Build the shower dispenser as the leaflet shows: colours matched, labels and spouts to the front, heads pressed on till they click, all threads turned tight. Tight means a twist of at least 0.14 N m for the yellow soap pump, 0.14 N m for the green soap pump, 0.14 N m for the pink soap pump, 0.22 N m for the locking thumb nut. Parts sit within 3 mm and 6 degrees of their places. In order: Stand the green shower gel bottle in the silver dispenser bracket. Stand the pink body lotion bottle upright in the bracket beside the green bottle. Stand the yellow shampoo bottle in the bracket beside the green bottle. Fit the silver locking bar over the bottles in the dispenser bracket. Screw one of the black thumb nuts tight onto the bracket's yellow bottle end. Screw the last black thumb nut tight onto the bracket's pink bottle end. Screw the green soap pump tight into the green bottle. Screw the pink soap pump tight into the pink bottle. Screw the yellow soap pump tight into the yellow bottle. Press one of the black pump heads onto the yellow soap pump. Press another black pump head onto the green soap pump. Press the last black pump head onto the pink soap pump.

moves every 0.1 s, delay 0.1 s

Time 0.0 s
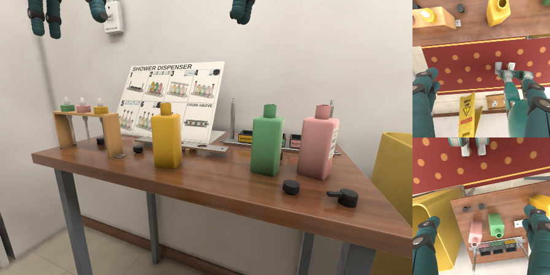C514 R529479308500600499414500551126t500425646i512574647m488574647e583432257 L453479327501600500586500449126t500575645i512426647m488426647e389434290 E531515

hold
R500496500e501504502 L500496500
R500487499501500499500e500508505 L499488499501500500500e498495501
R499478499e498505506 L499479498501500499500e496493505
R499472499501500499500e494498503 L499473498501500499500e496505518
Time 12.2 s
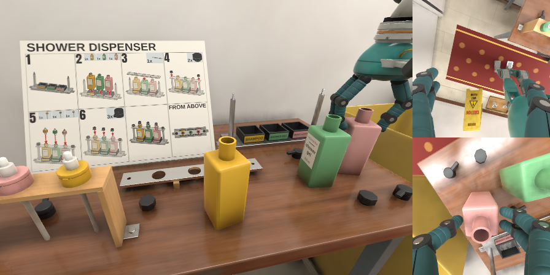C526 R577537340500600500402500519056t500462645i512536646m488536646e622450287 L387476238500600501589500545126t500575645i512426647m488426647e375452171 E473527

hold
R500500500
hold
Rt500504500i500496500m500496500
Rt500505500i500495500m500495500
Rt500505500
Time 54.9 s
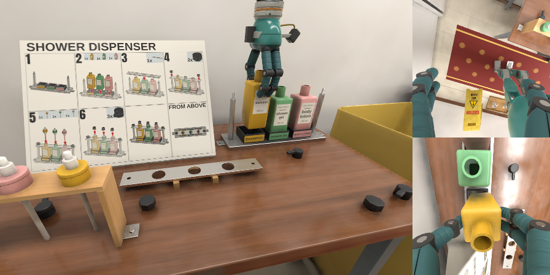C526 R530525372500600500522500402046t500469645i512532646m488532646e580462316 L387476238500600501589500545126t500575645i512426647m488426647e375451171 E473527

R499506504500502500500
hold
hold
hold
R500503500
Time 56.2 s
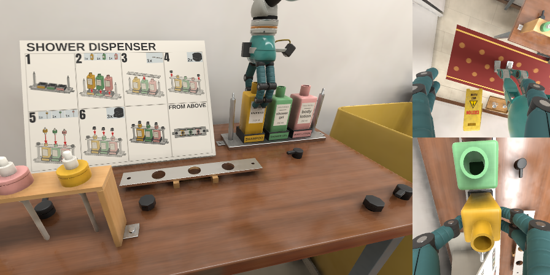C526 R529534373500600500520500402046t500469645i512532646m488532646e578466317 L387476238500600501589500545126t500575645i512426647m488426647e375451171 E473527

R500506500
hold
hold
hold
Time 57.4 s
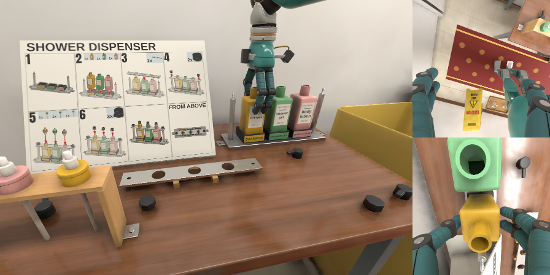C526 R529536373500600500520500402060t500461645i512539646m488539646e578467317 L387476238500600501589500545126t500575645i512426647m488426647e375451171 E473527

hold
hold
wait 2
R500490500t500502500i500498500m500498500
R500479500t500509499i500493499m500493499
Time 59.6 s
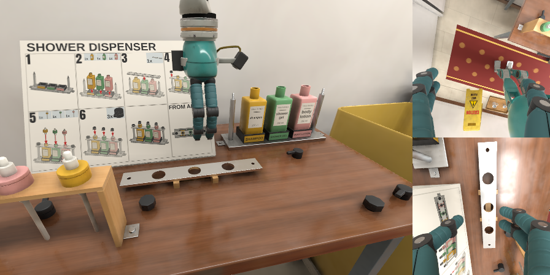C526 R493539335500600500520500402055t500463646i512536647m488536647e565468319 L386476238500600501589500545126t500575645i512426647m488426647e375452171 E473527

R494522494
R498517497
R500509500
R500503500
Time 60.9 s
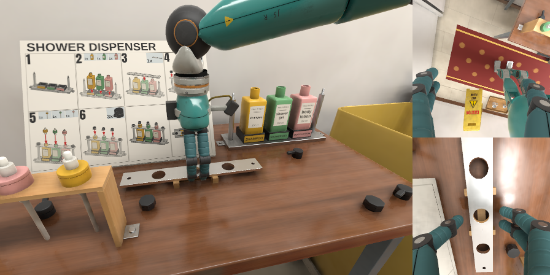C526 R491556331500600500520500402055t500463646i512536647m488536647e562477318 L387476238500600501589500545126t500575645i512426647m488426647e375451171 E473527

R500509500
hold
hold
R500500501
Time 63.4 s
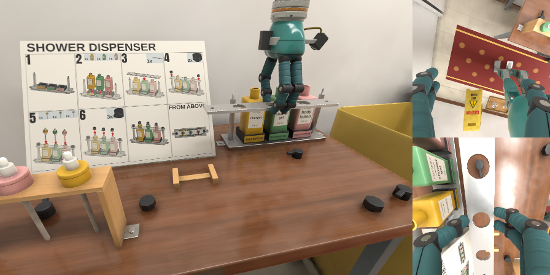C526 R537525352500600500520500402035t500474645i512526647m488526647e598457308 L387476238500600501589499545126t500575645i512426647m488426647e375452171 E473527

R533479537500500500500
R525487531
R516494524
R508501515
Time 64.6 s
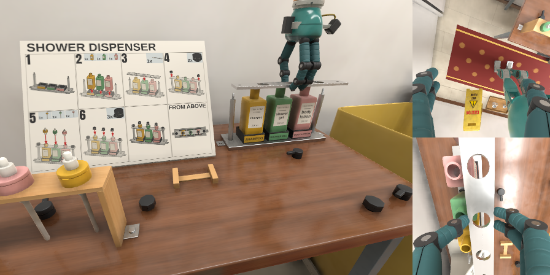C526 R549521370500600500520500402035t500474645i512526647m488526647e594458310 L387476238500600501589500545126t500575645i512426647m488426647e375452171 E473527

R495503518
R496502516
R497501512
R499501506
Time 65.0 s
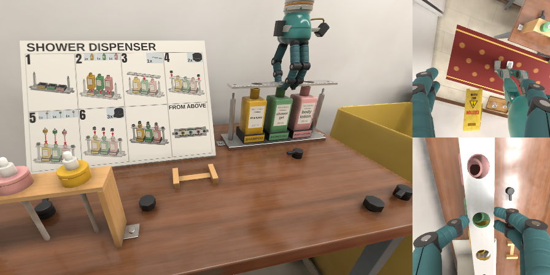C526 R547522377500600500520500402035t500474645i512526647m488526647e587460313 L387476238500600501589500545126t500575645i512426647m488426647e375452171 E473527

hold
R500500500501500500500
hold
R500499500
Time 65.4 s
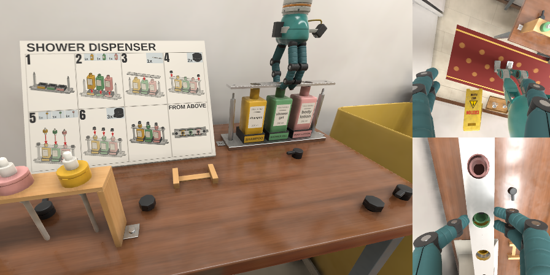C526 R547522377500600500520500402035t500474645i512526647m488526647e587460313 L387476238500600501589500545126t500575645i512426647m488426647e375452171 E473527

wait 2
R500500500
R500501501499500500500
R500503501
R500504500
R500506500
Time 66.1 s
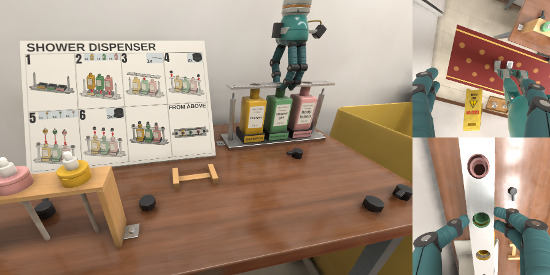C526 R547523377500600500520500402035t500474645i512526647m488526647e586461314 L386476238500600501589500545126t500575645i512426647m488426647e375452171 E473527

R500508500
R500509500
R500508500
R500506500
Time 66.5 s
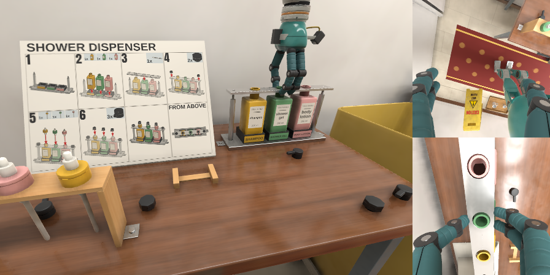C526 R547527377500600499520500402035t500474645i512526647m488526647e586462314 L387476238500600501589500545126t500575645i512426647m488426647e375452171 E473527

R500505500
hold
hold
hold
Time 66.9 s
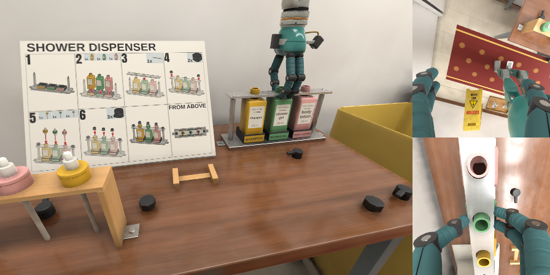C526 R547528377500600499520499402035t500473645i512526647m488526647e586463314 L386476238500600501589500545126t500575645i512426647m488426647e375452171 E473527

R500502500t500506498i500495499m500495499
Rt500501500i500500501m500500501
Rt500498500i500502500m500502500
Rt500498500i500503500m500503500
R500502500t500497500i500504500m500504500
Rt500496500i500506500m500506500
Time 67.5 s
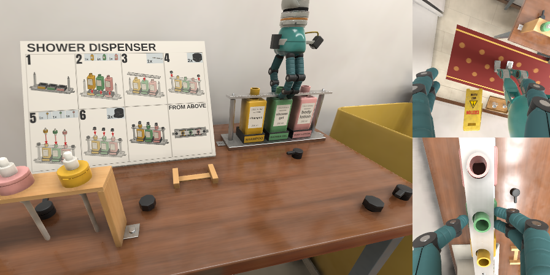C526 R547528377500600499520499402040t500471646i512528646m488527647e586463314 L387476238500600501589499545126t500575645i512426647m488426647e375452171 E473527

Rt500496500i500506500m500506500
Ri500506500m500506500
Ri500503500m500502500
R500499500i500500501
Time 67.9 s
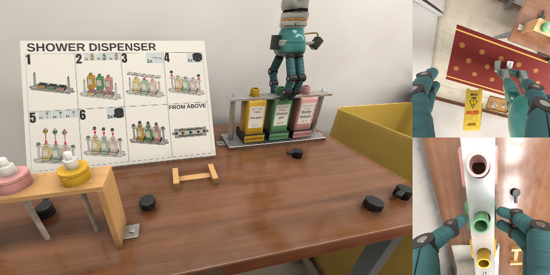C526 R547529377500600499520499402049t500467646i512533646m488533647e586463314 L387476238500600501589500545126t500575645i512426647m488426647e375452171 E473527

Ri500499500m500499500
hold
Ri500499500
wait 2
R500491500t500501500i500499500
R499482499t500505499i500496499m500497499
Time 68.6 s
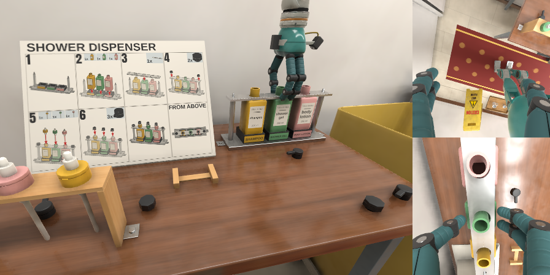C526 R547528377500600500520500402048t500467646i512532647m488533647e586462314 L387476238500600501589500545126t500575645i512426647m488426647e375452171 E473527

R495477496500498500500t500504500i500496500m500497500
R490477491500496500500i500497500
R480480482500491500500t500507498i500494499m500494499
R469483474500486500500t500502500i500499500m500499500
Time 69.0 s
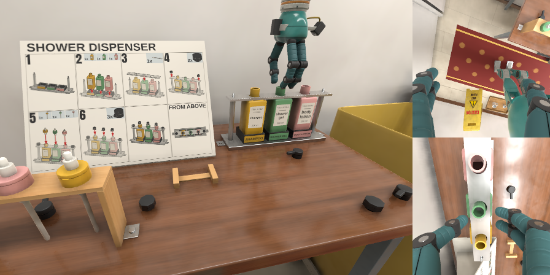C526 R544519374500600500525500403041t500471645i512529647m488530646e587458313 L387476238500600501589500545126t500575645i512426647m488426647e375452171 E473527

R461491468500482500500t500499500m500499500e497491500
R457498465500480500500
R455504463499480500500
R454507462499480500500
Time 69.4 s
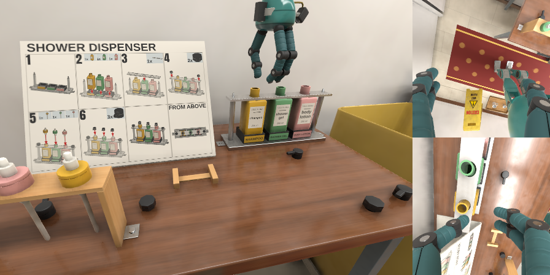C526 R527516360500600500550500413039t500472645i512527646m488528646e585456314 L387476238500600501589500545126t500575645i512426647m488426647e375452171 E473527

R456510463500480500500
R456512464500480500500
R457515464500481500500
R457517464499481500500
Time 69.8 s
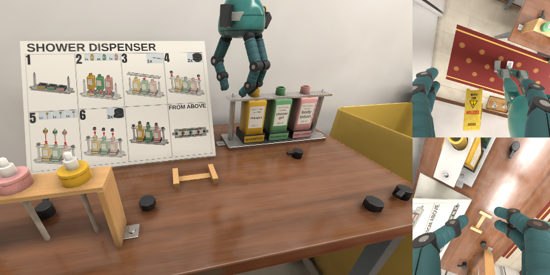C526 R507520344500600500574500432039t500471645i512528646m488528646e575459317 L387476238500600501589500545126t500575645i512426647m488426647e375452171 E473527

R458519465499481500500
R457520465500481500500
R458522466500481500500
R459525467500482501500e463512501
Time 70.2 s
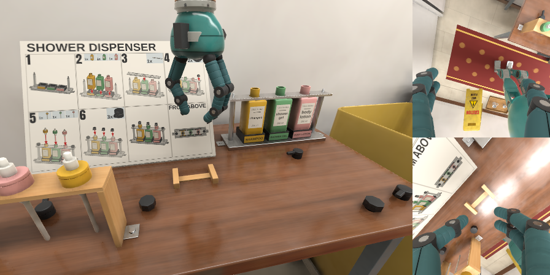C526 R489529328501600500590499456039t500471645i512528646m488528646e560465319 L387476238500600501589500545126t500575645i512426647m488426647e375452171 E473527

R463528470500483501500
R468529473500485500500
R477528481500490500500
R486524489500495501500
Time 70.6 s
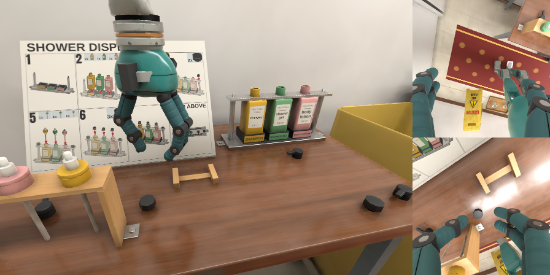C526 R473540316501600500598499479039t500471645i512528646m488528646e547471317 L387476238500600501589500545126t500575645i512426647m488426647e375452171 E473527

R493518494
R497513498
R499507499500500500500
hold
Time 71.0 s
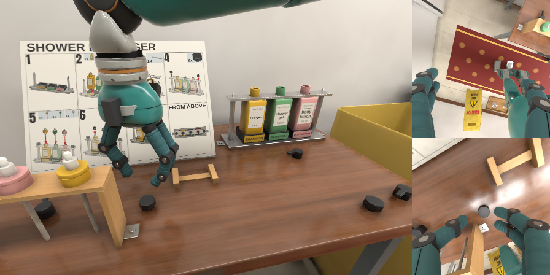C526 R471548313500600500598500481039t500471645i512528646m488528646e544475317 L387476238500600501589500545126t500575645i512426647m488426647e375452171 E473527

hold
hold
R501506498
R501512495
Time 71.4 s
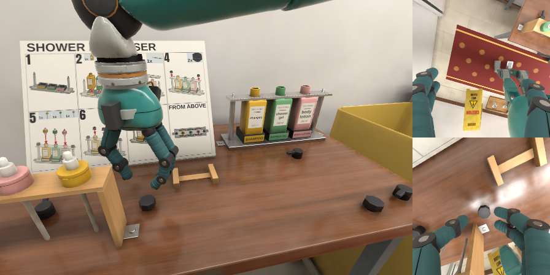C526 R471549313500600500598500481039t500471645i512528646m488528646e544475317 L387476238500600501589500545126t500575645i512426647m488426647e375452171 E473527

R501515494
R501514495
R501515497
R500515499
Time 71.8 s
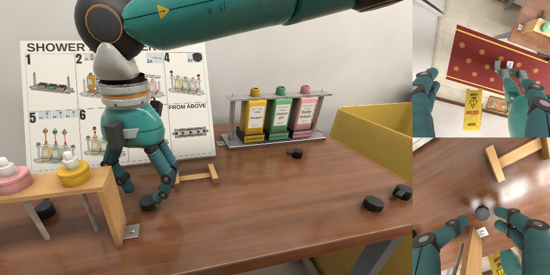C526 R471555311500600500598500481039t500471645i512528646m488528646e544479316 L387476238500600501589500545126t500575645i512426647m488426647e375452171 E473527

R500512500
R500509501
R500505501
hold
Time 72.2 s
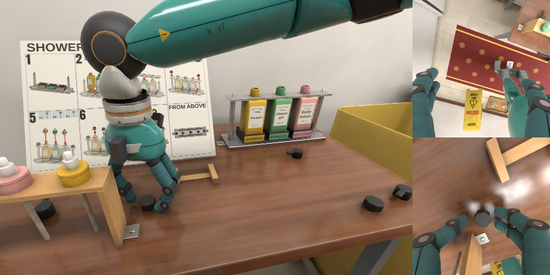C526 R471559311500600500598500481039t500471645i512528646m488528646e544481316 L387476238500600501589500545126t500575645i512426647m488426647e375452171 E473527

hold
Rt500503500i500496500m500497500
Rt500504500i500495500m500496500
Rt500504500
Rt500504500i500495500m500496500
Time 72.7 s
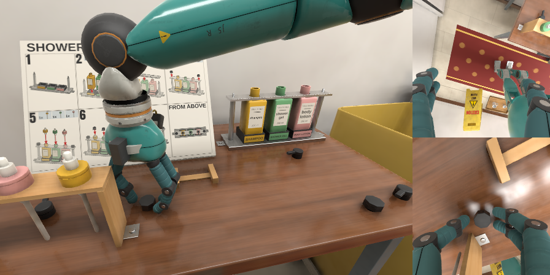C526 R471559311500600500598500482032t500475645i512523646m488525646e544481316 L387476238500600501589500545126t500575645i512426647m488426647e375452171 E473527

Rt500504500i500495500m500496500
Rt500504500m500496500
Rt500504500i500495500m500496500
Rt500504500i500495500m500496500
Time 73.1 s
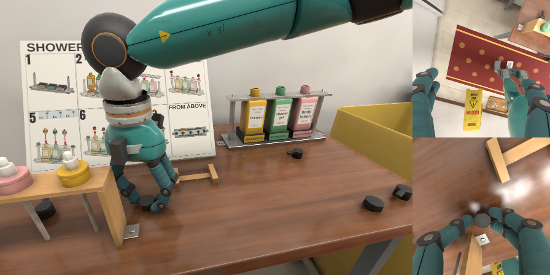C526 R471559311500600500598500482023t500479645i512519646m488521646e544481316 L387476238500600501589500545126t500575645i512426647m488426647e375452171 E473527

Rt500504500m500496500
Rt500499500i500501500m500496500
Rt500505498i500496498m500497499
Rt500511496i500491497m500493498
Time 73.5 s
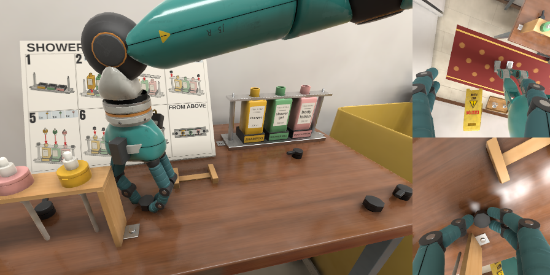C526 R471559311500600500598500482021t500479645i512517647m488519647e544481316 L387476238500600501589500545126t500575645i512426647m488426647e375452171 E473527

R500499500t500512496
R500492500
R502485502500498500500i500491497m500492497
R508480510500490500500
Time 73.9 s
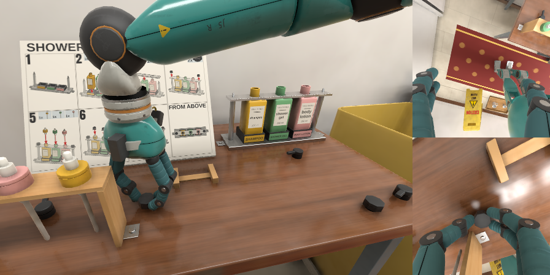C526 R471556312500600500598500483019t500482645i512516646m488519646e545479316 L387476238500600501589499545126t500575645i512426647m488426647e375452171 E473527

R515477518500481499500
R521472527500471500500
R525470532500464500500
R527469534500462499500t500511496
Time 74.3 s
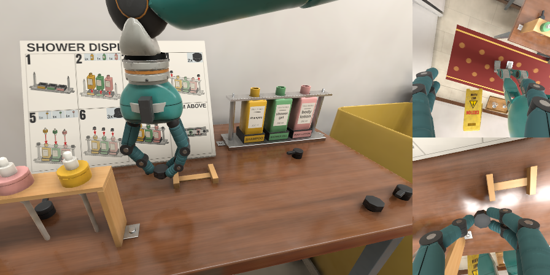C526 R480544322500600500597500522019t500481645i512516646m488518646e554471318 L387476238500600501589499545126t500575645i512426647m488426647e375452171 E473527

R528469535500461499500t500513496i500490497m500491497
R528471535500461500500t500514494i500488496m500489496
R528472535500461500500t500515494
R528472536500461499500
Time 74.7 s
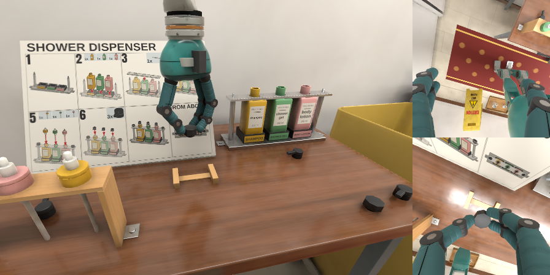C526 R492531338500600500569500572018t500482645i512516646m488518646e564464318 L387476238500600501589499545126t500575645i512426647m488426647e375452171 E473527

R528473536501461499500
R528474536501460500500
R529475537500459500500
R529478537500459499500
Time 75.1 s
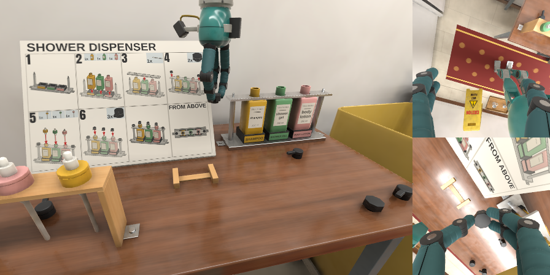C526 R504520354500600500517500599018t500482645i512516646m488518646e570459318 L387476238500600501589499545126t500575645i512426647m488426647e375452171 E473527

R529482536500459499500
R526490533501463500500
R522497528501468500500
R515505519500479499500
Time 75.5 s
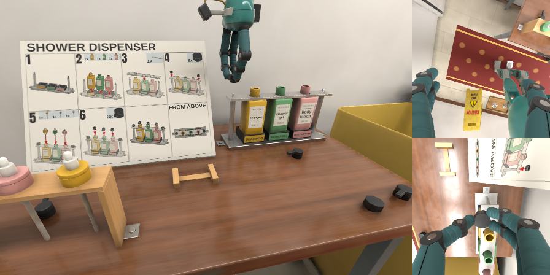C526 R516515368500600500463500593018t500482645i512516646m488518646e571458317 L387476238500600501589500545126t500575645i512426647m488426647e375452171 E473527

R508509511500489499500
R504511506
R501510502501499500500
R500506500
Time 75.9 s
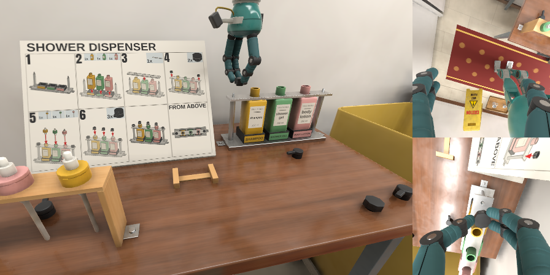C526 R518519371500600500454500589018t500482645i512516646m488518646e570460318 L387476238500600501589500545126t500575645i512426647m488426647e375452171 E473527

R500502500
hold
hold
R496502498
R491503497
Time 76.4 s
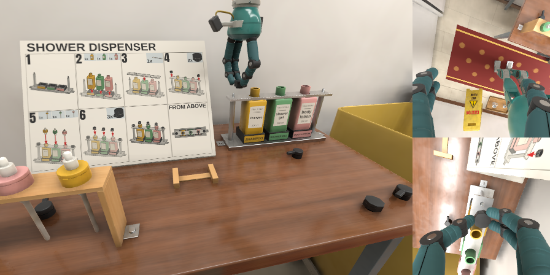C526 R517520371500600500454500589018t500482645i512516646m488518646e570461318 L387476238500600501589500545126t500575645i512426647m488426647e375452171 E473527

R491505497
R493505498500500501500
R497505499
R499504500
